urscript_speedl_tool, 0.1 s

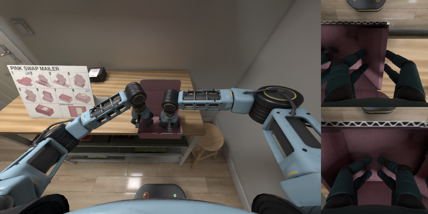R 42 528 317, 1 99 10, -100 1 0, 12, tips 19 -13 131, 19 14 131, -19 14 131, -19 -14 131. L -93 499 313, 1 100 5, -100 1 1, 36, tips 19 26 131, 19 -27 131, -19 -23 131, -19 26 131. Base. Head 0 50. Camera 548, 0 77 64, 100 0 0

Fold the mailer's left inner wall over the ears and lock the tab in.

speedl(in_tool([0.000, 0.000, 0.000, 0.00, 0.00, 0.00]), a=5) # right
rq_move(204) # right
set_thumb([0.004, -0.005, 0.009]) # right
set_index([0.000, 0.000, 0.000]) # right
set_middle([0.000, 0.000, 0.000]) # right
set_ring([0.000, 0.000, 0.000]) # right
speedl(in_tool([0.003, 0.018, 0.026, 0.00, 0.04, -0.01]), a=5) # left
rq_move(204) # left
set_thumb([0.000, -0.025, -0.005]) # left
set_index([0.000, 0.038, -0.008]) # left
set_middle([0.000, 0.042, -0.010]) # left
set_ring([0.000, -0.041, -0.010]) # left
set_base([0.000, 0.000, 0.00])
set_head([0.00, 0.00])
